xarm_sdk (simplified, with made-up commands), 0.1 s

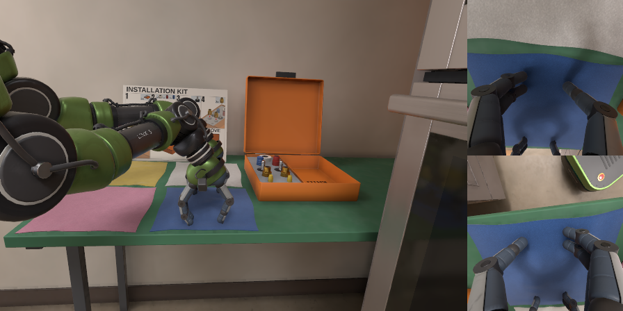R 578 0 18, 0 0 -100, -79 61 0, 56, tips 0 -37 146, 12 36 147, -12 36 147. L 685 139 17, 0 0 -100, 79 -61 0, 56, tips 0 37 145, 12 -36 147, -12 -36 147. Base. Camera 225 -473 343, 65 71 -27, 74 -67 5
right.set_servo_cartesian([577.6, -0.5, 17.6, 179.9, 0.1, -127.5])
right.set_gripper_position(376)
right.move_thumb(0.0, -37.2, 145.8)
right.move_index(11.5, 35.6, 146.7)
right.move_middle(-11.5, 35.8, 146.6)
left.set_servo_cartesian([685.0, 138.8, 17.4, 179.9, -0.1, 52.5])
left.set_gripper_position(378)
left.move_thumb(0.0, 37.1, 145.5)
left.move_index(11.5, -36.1, 146.6)
left.move_middle(-11.5, -36.1, 146.6)
base.move(0.0, 0.0, 0.0)

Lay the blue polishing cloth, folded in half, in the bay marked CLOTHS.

right.set_servo_cartesian([578.2, -0.7, 14.6, 179.9, 0.1, -127.4])
right.set_gripper_position(380)
right.move_thumb(0.0, -37.5, 145.8)
right.move_index(11.5, 36.1, 146.8)
right.move_middle(-11.5, 36.3, 146.6)
left.set_servo_cartesian([684.9, 139.2, 14.2, 179.8, 0.0, 52.5])
left.set_gripper_position(380)
left.move_thumb(0.0, 37.4, 145.5)
left.move_index(11.5, -36.3, 146.8)
left.move_middle(-11.5, -36.3, 146.8)
base.move(0.0, 0.1, 0.0)
